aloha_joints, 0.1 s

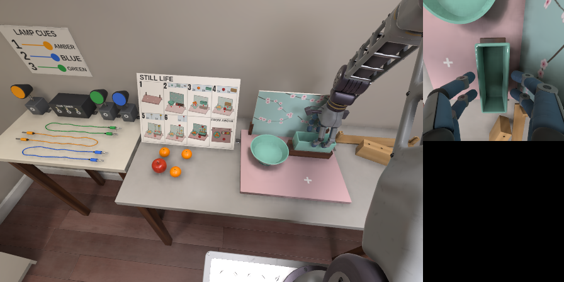R joints 16 49 98 0 33 -16, 744 -161 119, -1 0 -100, 100 0 -1, 63, tips 18 -40 147, 18 39 147, -18 39 147, -18 -40 147. Torso joints 556. Base. Camera 194 198 703, 64 7 -77, 10 -99 0
[0.282, 0.853, 1.719, 0.002, 0.582, -0.282, 0.50, 0.018, -0.040, 0.147, 0.018, 0.039, 0.147, -0.018, 0.039, 0.147, -0.018, -0.040, 0.147, 0.556, 0.000, 0.000, 0.000]

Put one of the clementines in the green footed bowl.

[0.262, 0.792, 1.740, 0.001, 0.621, -0.296, 0.51, 0.018, -0.040, 0.147, 0.018, 0.040, 0.147, -0.018, 0.040, 0.147, -0.018, -0.040, 0.147, 0.556, 0.000, 0.000, 0.000]
